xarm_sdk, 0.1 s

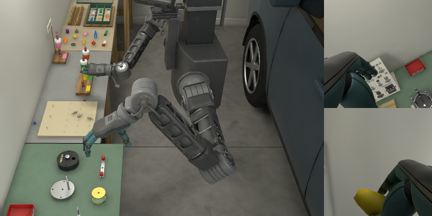R 479 -396 170, 54 -69 -47, 83 35 43, 21, tips 15 21 124, 15 69 125, 7 44 64, -10 42 57. L 382 529 552, 0 0 -100, -100 0 0, 96, tips 15 12 123, 21 -106 124, 4 -106 125, -13 -107 122. Base. Camera 375 1339 1389, -14 -75 -65, -99 15 4
right.set_servo_cartesian([479.2, -396.5, 170.5, 137.7, 50.1, 78.1])
right.set_gripper_position(182)
right.move_thumb(14.7, 20.9, 124.4)
right.move_index(14.7, 69.0, 125.4)
right.move_middle(6.6, 43.8, 64.5)
right.move_ring(-9.9, 41.9, 57.1)
left.set_servo_cartesian([382.1, 529.0, 551.6, -180.0, 0.0, -90.1])
left.set_gripper_position(850)
left.move_thumb(15.0, 12.0, 123.1)
left.move_index(21.1, -105.6, 124.2)
left.move_middle(4.0, -106.2, 125.3)
left.move_ring(-12.6, -106.9, 121.5)
base.move(0.0, 0.0, 0.0)

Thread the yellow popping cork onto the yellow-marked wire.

right.set_servo_cartesian([474.0, -408.8, 185.0, 134.5, 57.0, 82.1])
right.set_gripper_position(52)
right.move_thumb(15.8, 30.4, 122.4)
right.move_index(15.8, 60.2, 123.6)
right.move_middle(6.5, 43.8, 64.4)
right.move_ring(-9.9, 42.0, 57.1)
left.set_servo_cartesian([381.9, 528.9, 551.4, -180.0, 0.0, -90.1])
